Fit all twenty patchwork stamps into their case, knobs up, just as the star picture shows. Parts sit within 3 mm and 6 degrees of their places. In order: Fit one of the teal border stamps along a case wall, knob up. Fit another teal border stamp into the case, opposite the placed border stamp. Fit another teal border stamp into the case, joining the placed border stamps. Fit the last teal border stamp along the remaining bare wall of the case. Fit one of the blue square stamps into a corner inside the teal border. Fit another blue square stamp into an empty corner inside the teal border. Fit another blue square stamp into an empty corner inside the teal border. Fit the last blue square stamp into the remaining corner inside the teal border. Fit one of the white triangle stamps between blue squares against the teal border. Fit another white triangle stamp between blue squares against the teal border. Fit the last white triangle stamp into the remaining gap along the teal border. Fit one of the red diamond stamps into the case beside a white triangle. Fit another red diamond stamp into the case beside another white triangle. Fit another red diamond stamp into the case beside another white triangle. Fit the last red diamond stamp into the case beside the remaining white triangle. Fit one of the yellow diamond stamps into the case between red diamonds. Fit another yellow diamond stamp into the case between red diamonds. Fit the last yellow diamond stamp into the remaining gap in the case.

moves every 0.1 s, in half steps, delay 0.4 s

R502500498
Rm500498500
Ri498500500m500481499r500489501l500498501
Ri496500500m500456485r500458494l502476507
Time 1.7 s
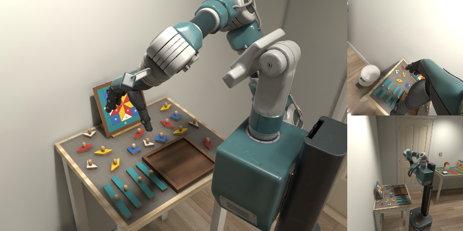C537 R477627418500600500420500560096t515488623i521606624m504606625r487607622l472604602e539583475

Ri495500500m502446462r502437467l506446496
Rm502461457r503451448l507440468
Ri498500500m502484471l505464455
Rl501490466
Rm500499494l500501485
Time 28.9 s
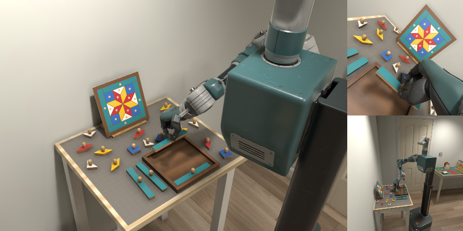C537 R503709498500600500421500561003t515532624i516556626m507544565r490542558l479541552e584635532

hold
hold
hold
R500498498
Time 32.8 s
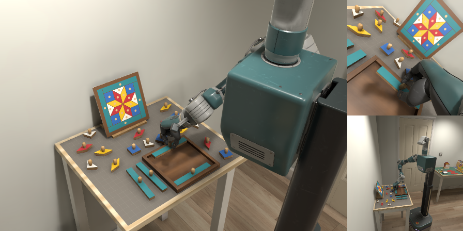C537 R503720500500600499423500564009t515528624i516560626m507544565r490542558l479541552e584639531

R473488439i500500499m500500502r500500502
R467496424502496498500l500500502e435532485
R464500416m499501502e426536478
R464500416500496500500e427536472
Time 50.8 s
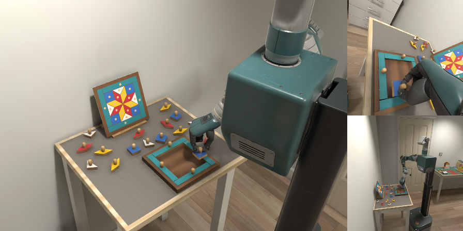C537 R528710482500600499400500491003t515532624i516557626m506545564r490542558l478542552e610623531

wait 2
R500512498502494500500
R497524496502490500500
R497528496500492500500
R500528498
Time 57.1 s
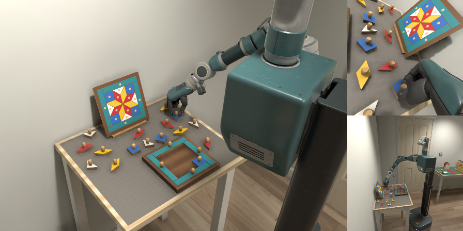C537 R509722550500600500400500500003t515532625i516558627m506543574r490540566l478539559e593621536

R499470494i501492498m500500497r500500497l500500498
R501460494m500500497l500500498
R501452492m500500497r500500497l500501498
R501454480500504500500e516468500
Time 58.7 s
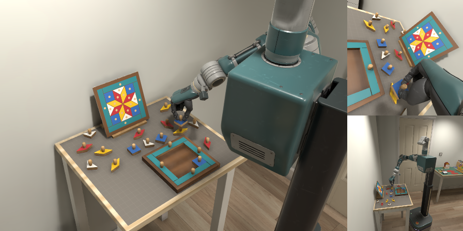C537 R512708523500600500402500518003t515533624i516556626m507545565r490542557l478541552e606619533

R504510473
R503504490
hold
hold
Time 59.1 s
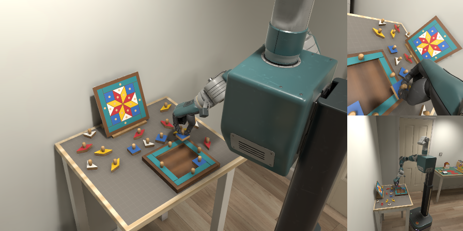C537 R514709502499600501405499531003t515533624i516556626m507545565r490542557l478541552e604627532

hold
hold
hold
R500500500
hold
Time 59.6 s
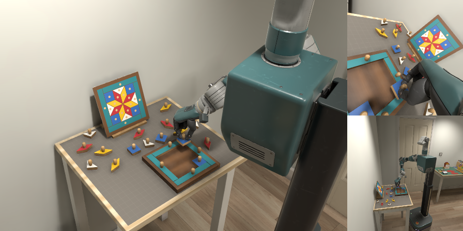C537 R514710499499600501406499533003t515533624i516556626m507545565r490542557l478541552e602629531

hold
R500500498
R500512498499496504500
R498524498497492508500
R500528498497494507500
R500526498
R499524496
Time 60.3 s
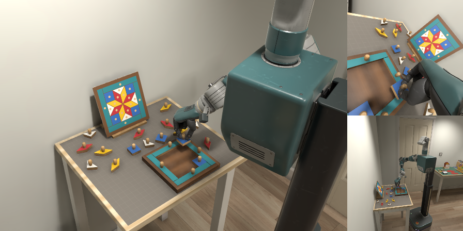C537 R514710499499600501406499533003t515533624i516556626m507545565r490542557l478541552e602629531

R499520496
R500518498
R500514502
R500508502
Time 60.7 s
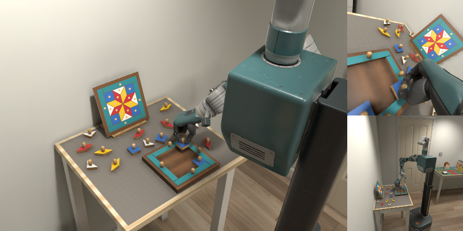C537 R514716499496600498405496530003t515533624i516556626m507545565r490542557l478541552e603631531

hold
hold
R502500498t502506499i501494498
Rt500502500i500498500
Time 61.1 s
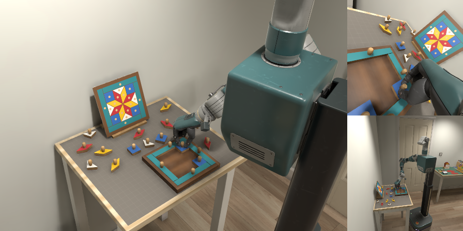C537 R514720500496600498405496530003t515533624i516556626m507545565r490542557l478541552e602633530

Rt500499500i500501500
R500502498t500498500i500501500
Rt500498500i500502500e496496503
R500500498t500497500i500502500
R500490498t500493500i499507499m500500501r500499501l500499501
R501480496t500490500i499510499m500501503r500500503l500499504
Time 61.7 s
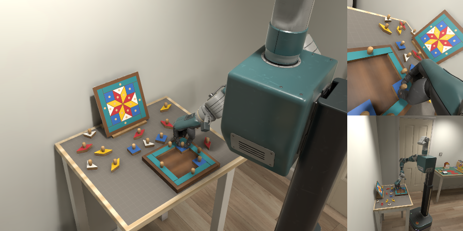C537 R514720500495600498405496530004t515532624i516558626m507545565r490542557l478541552e602633530

R501468496t500494500m500499507r500500504
R494462503t500499500i500504500r500499503l500500503
R462474528502496498500t500503500m500500502r500500502
R429492553501492496500m500500502r500500502l500500502
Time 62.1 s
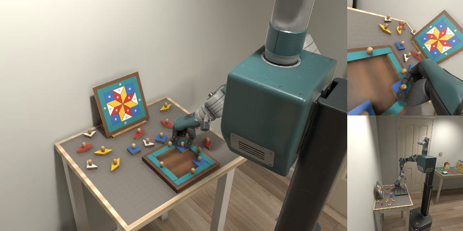C537 R514719500496600498405496530012t515527624i515562626m507545565r490542558l478541553e602632531

R410504565501492494500r500500502e430492518
R416508563503492493500r500500502e426490517
R449504538m499500502r500500502l501500501
R485500510
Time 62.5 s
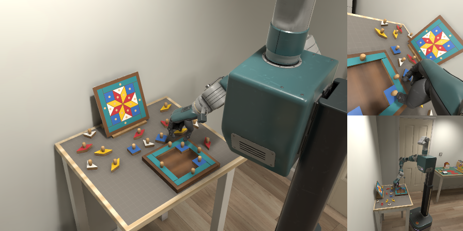C537 R511714502496600499404497529017t515524624i515569625m507544571r490541562l478540556e601629532

Rm500500501r500499501l501499501
Rr500499501
R499500496
hold
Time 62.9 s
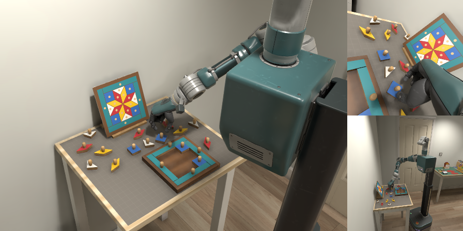C537 R494715515500600500403500523016t515525624i515569625m506544573r490541564l478540558e587628535

hold
hold
R502516498t500505500i500495500
R500534498
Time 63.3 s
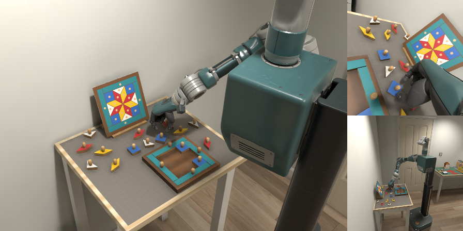C537 R495715515500600500403500524016t515525624i515569625m506543574r490540566l479539559e588628535

R499536496i500495500
R499526496t500504500i500495500
R501514496t500504500i500495500
Rt500504500i501495500
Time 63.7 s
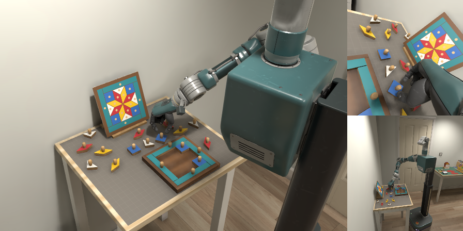C537 R495718515500600500403500523012t515528624i515566625m506543574r490540566l479539559e587629534

R500498498t500504500i501495500
Rt500501500i500498500
R500496498t500505498i500494498m500500499r500500499l500500499
R500492498t501507497i501493497m500500497r500500497l500500497
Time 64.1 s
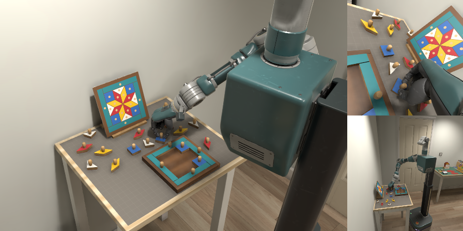C537 R495723514500600500403500523005t515532624i516561626m506543574r490540566l479539559e586633533

R500482498t500509497i501492497
R502472498m500500497r500500497l501500497
R502460498t500508498m500500497r500500497
R501454494m500500497l501501498
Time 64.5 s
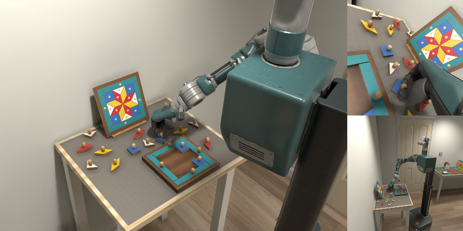C537 R494722515500600500403500524002t515533624i516558626m507544573r490540565l479539559e586633533

R505456479500506500500m500500497r500500497l500501498
R512464460500514500500
R523474436500524500500t501508498m500500497r500501498l500501498e501510496
R529482419500530500500
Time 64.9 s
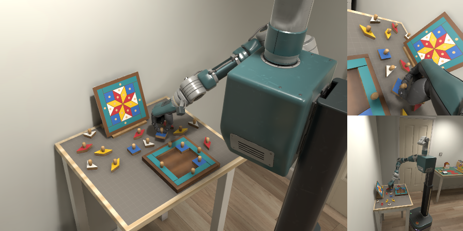C537 R495715515500600500403500524002t515534624i516558625m507544569r490540561l479539555e587630534

R529490409500534500500
R529498409500534500500m500501499r499501499
R529500409502534500500
R532500411502534498500e452564473
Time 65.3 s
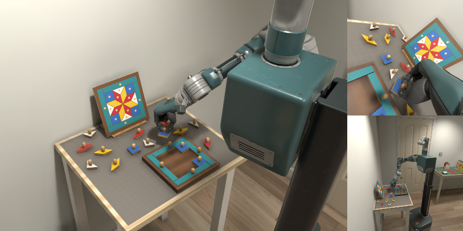C537 R497709507500600500406500533002t515534624i516558625m507544567r490541559l479541553e589629534

R532502411500534498500e446568463
R530506413500532500500e447572455
R524510428502526500500
R517512449502518498500
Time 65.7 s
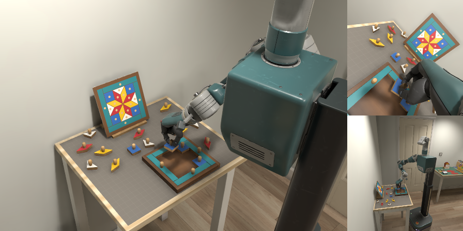C537 R505708486499600500419499559002t515534624i516558625m507545565r490542558l479541552e583641530

R510510474502510498500
hold
R502502498
hold
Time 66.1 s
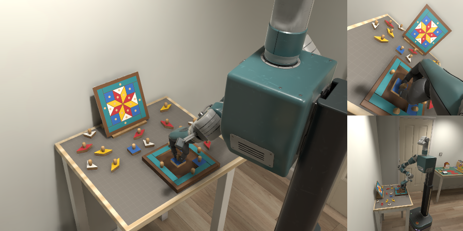C537 R510709469499600501433499575002t515534624i516558625m507545565r490542558l479541552e572655521

hold
hold
R500512498498494500500
R500524498498490502500
R500530500
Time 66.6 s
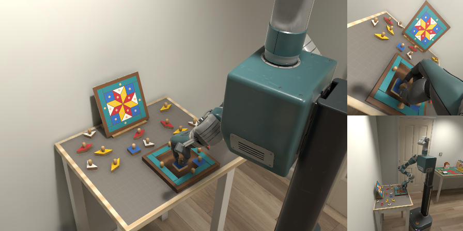C537 R511710468500600501436499577002t515534624i516558625m507545565r490542558l479541552e571659518

R500528498500498500500
R499526496
R501522496
R501516496e500498500
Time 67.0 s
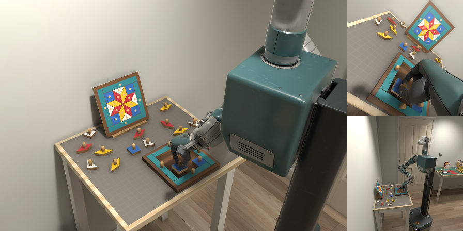C537 R511713468499600500432499574002t515534624i516558625m507545565r490542558l479541552e572659519

R499512494
R497508494
hold
hold
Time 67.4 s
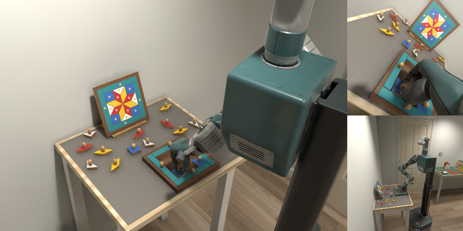C537 R511719467500600500432500573002t515534624i516558625m507545565r490542558l479541552e574660518

hold
R502500498t501504499i501496499
R502502498t499500500i500499500
Rt500499500i500501500
Rt500498500i500502500
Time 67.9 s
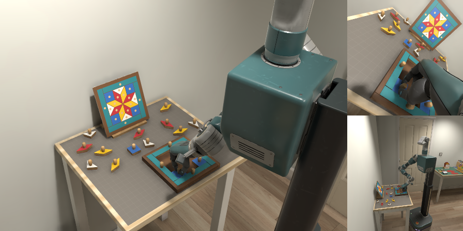C537 R511720467499600500432500573002t515534624i516558625m507545565r490542558l479541552e573660517

Rt500498500i499503500
R500498498t500497500i499503500
R500490498t500492500i499509500m500500502r500500502l500499502
R500478498i499509500m500501504r500500504l500499504
R499468496t500497500i500505500m500499506r500499503l500499503
R498464498m499500504r500500502
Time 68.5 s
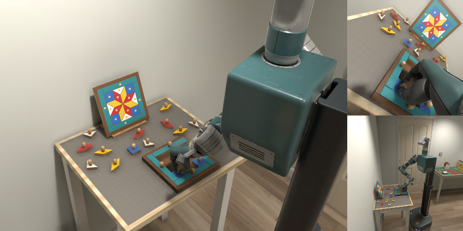C537 R511721467499600500432499573005t515532624i516560625m507545565r490542558l479541552e573660517

R485470508r500500502l500500502
R469480521m500500502r500500502e486480516
R447490538m500500502r500500502e481474519
R430496550m500500502r500500502l500500502e478472517
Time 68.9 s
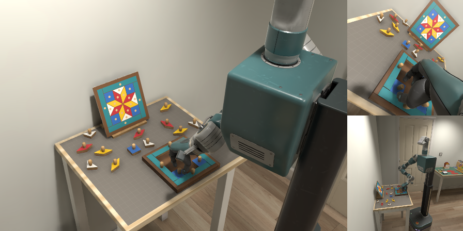C537 R511717467500600500432500573017t515525624i515568625m507545568r490542561l478540555e573659518

R423498556500502500500m500500502r500500502e478474513
R423498556l501500501e475478510
R425498555500502500500m500499501r500499501l501499501e473480508
R425498555m500499501r500499501e471482506
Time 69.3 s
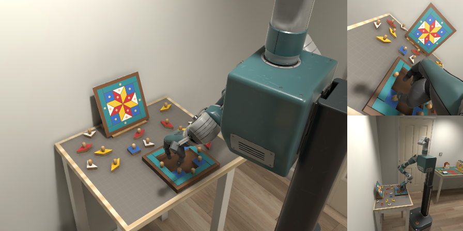C537 R504712472500600500432499573016t515525624i515569626m506544572r490541563l478540557e570656521

R425504555e470486502
R427510553500502500500e467490499
R442512543e473494496
R460512528
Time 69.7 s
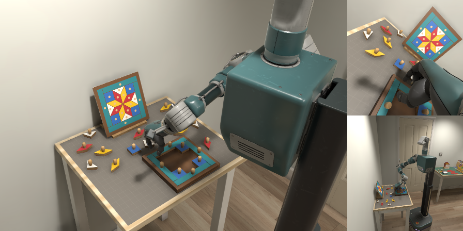C537 R490712483500600500433500574016t515526624i515569626m506544574r490541565l478540559e564651523

R482508513
hold
hold
hold
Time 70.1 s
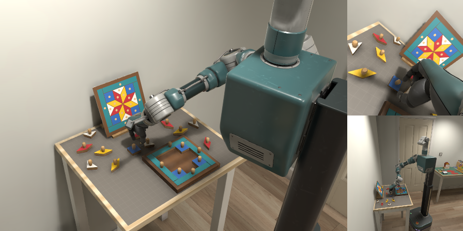C537 R472714496501600500434501575015t515526624i515569625m506543574r490540566l479539560e557649522

R500500498
hold
R500502498t500503500i500497500
R501516496t500505500i500495500
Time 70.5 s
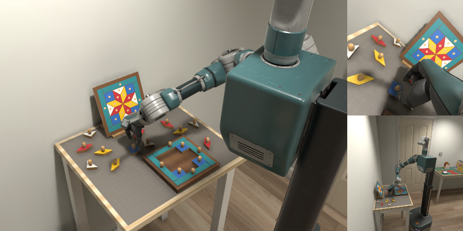C537 R470715498500600500434500575015t515526624i515569625m506543574r490540566l479539560e556649522

R501530496i500495500
R502532498t500504500i500494500
R502526500t500504500i500494500
R502514498t500504500i501494500
R500504498t500504500i501494500
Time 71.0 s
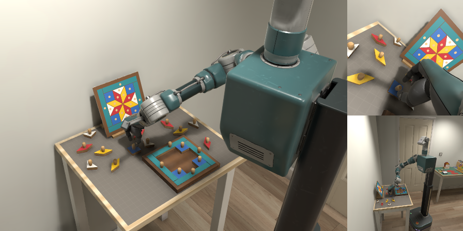C537 R470718498500600500434500575010t515529624i515565626m506543574r490540566l479539560e556649522

Rt500501499i500497499
Rt501505498i501494497m500500499r500500499l500500499
R499498496t501507498i501493497m500500497r500500497l501500497
R499492496t501508498
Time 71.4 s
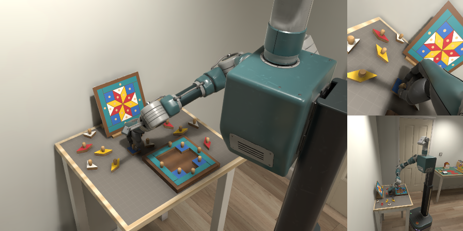C537 R470722498500600500434500575003t515533625i516559626m506543574r490540566l479539560e556652520

R502482498m500500497r500500497l501500497
R502472498m500500497r500500497
R500460498m500500497l500500498e498480512
R502454498m500500497r500500497l500500498e500476514
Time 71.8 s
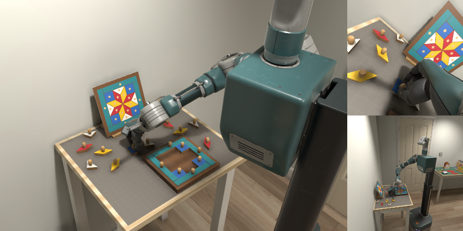C537 R470722498500600500434500575003t515533624i516557625m506543573r490540565l479539558e556652520

R517456490e510482515
R535462479m500500497r500501498l500501498e520490513
R560472469502502500500e532496512
R577484461e542502508
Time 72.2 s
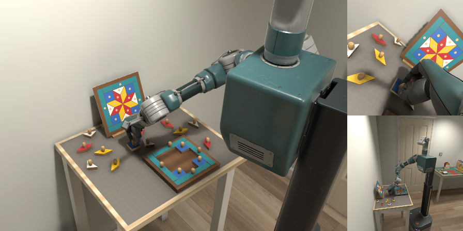C537 R470715498500600500434500575002t515533624i516558625m507544569r490540561l479539555e556650522

R585496455500502500500m500501498r500501499l500501499e545508506
R581504458500502500500e543510502
R564510467e534510499
R543512476e522510497
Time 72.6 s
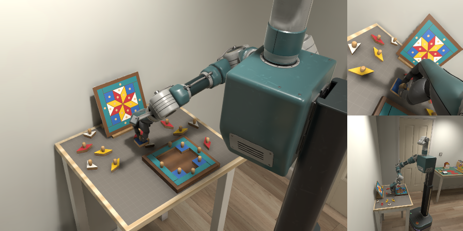C537 R479708494500600501435499576002t515533624i516558625m507544566r490541558l479540553e560647524

R522508485e512506498
R509504493e504500499
hold
hold
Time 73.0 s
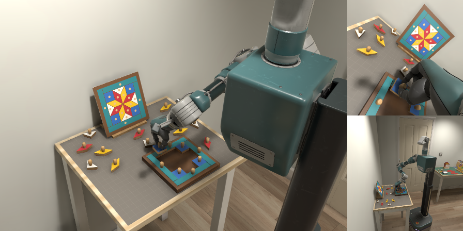C537 R494709487500600501435499576003t515533624i516558625m507545564r490542558l478541552e569649525

hold
R500512500498494498500
R500524502495486497500
R500528500
R500526498
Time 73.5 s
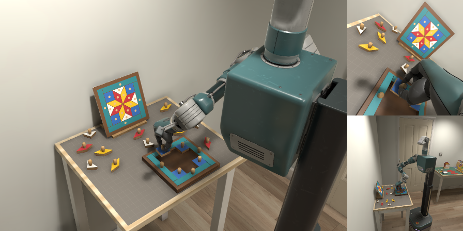C537 R497710485500600501435500576003t515533624i516558625m507545564r490542558l478541552e570650525

R499524496
R500522498
R498518498
R498514498
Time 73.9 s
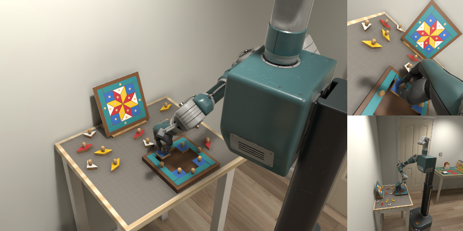C537 R497714485502600499431502572003t515533624i516558625m507545564r490542558l478541552e572649525

R497508496
hold
hold
hold
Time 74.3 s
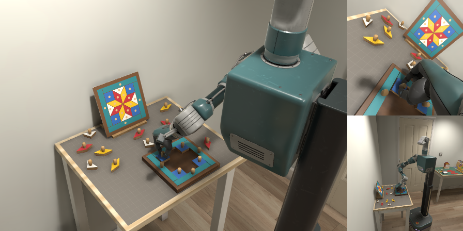C537 R497719485502600498431502572003t515533624i516558625m507545564r490542558l478541552e572651524

R500500498t500503499i500497499
Rt500501500i500499500
R500500498t500499500i500501500
Rt500498500i500502500
Rt500498500i500502500
Rt500497500i499503500
R502490498t500494500i499510500m500500502r500500502l500499502
R502478498t500495500i499511500m500497504r500500504l500499504
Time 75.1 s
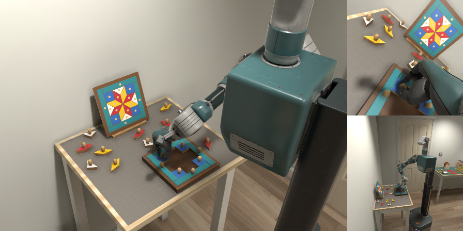C537 R496720485502600498431502572004t515532624i516559625m507545564r490542558l478541552e572652523

R500468498i500506500m500498505r500499503l500499503e497482510
R498464498i500501500m500500503r500500502l501498503
R491468509i500499500m499501506r500500502l501499503
R483478525502502500500i500499500m500499503
R470490545502504500500m500500502r500500502
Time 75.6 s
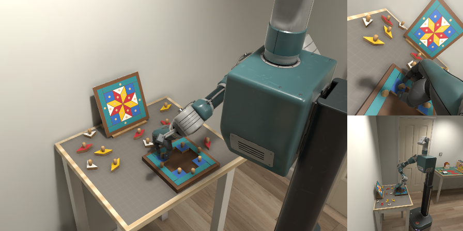C537 R496718485501600498431502572014t515526624i515568625m507544566r490541560l478540554e572651524

R460498556502504502500m500501502r500500502l500500502
R457504563502506502500m500501502e491484509
R460510560500506502500r500500502e489486508
R466512547500504502500r500499501
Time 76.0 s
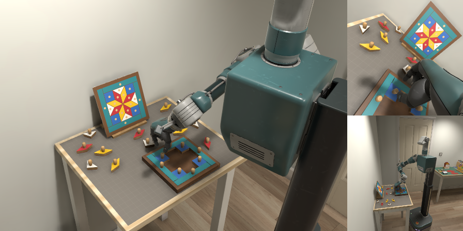C537 R494712488501600499431502572016t515525624i515569625m506543572r490541563l479539558e571648526

R476512532502502502500
R488508516502502502500r500499501
hold
hold
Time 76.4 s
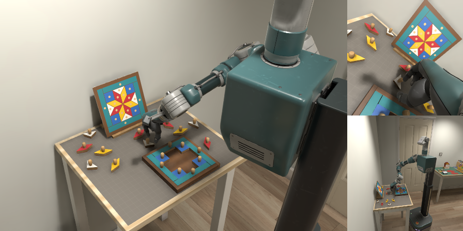C537 R485713502501600500434501575016t515525624i515569625m507543574r490541565l479539560e569645527

hold
R502516498t500505500i500495500
R501532496
R501534496i500495500
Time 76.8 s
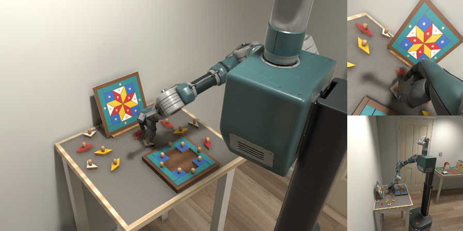C537 R482715507500600500435500576016t515525624i515569625m507543574r491540566l479539560e568645527

R499526496t500504500i500495500
R500514498i500495500
Rt500504500i501495500
Rt500504500i501495500
